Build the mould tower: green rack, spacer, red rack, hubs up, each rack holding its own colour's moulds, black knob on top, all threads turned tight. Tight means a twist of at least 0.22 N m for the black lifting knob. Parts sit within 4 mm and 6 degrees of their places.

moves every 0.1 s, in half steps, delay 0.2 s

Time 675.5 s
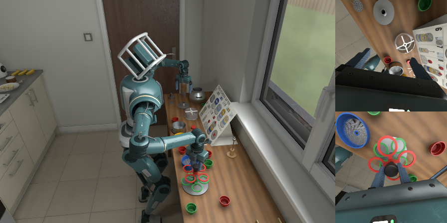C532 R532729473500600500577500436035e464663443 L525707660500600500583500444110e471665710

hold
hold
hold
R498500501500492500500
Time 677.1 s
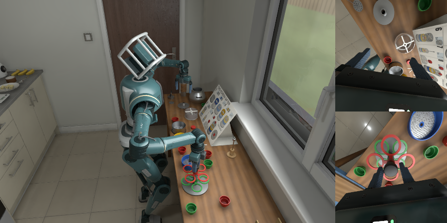C532 R532729473500600501514499599045e464664443 L525707660500600500583500444110e471664710

R500500500500384500500
R500500500500382500500
R500500500502380499500
R500500500502380499500e499506498
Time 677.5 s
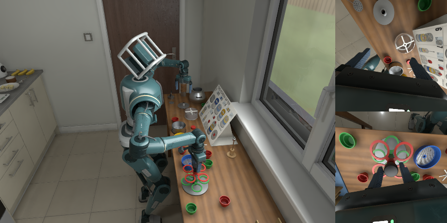C532 R532729473499600500445499583045e465663443 L525707660500600500583500444110e471664710

R500500500502382499500
R500500500502382499500
R500500500502382499500
R500500500500382500500
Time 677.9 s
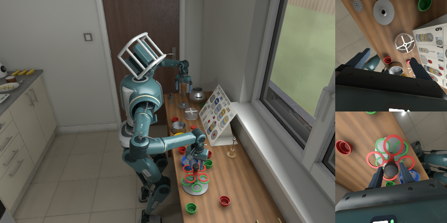C532 R532729473499600500401499514045e465664443 L525707660500600500583500444110e471665710

R500500500500382500500
R500500500502382499500
R500500500502382499500
R500500500502382499500e499504498
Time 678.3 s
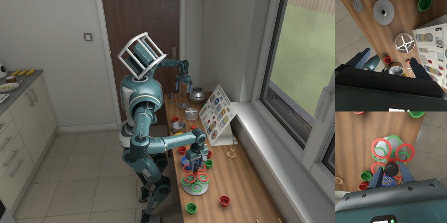C532 R532729473499600500431500428045e465663443 L526707660500600500583500444110e471665710

R500500500500382500500
R500500500502388499488
R498500501500428500500
R500500500
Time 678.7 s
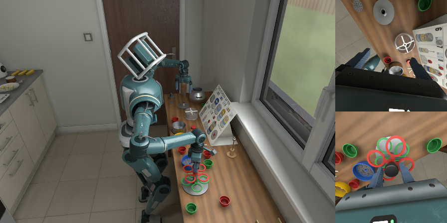C532 R532729473500600500497500400043e465663443 L525707660500600500583500444110e471664710

R501500502500496500500
R501500502500508500500
R501500502500546500497
R501500502500590500500
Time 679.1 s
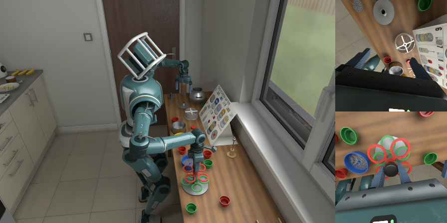C532 R532729473500600499507500400035e464663443 L525707660500600500583500444110e471664710

R501500502500614500500
R501500502498618501500e501506497
R501500502498620501500
R501500502498614501500
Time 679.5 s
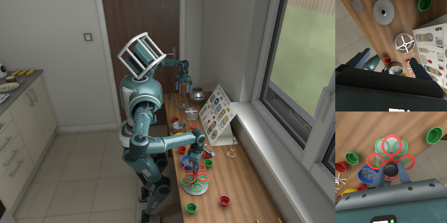C532 R532729473499600500440499420035e465663443 L525707660500600500583500444110e471664710

R501500502500590500500
R501500502500558500500
R501500502500544500500
R501500502500540500500
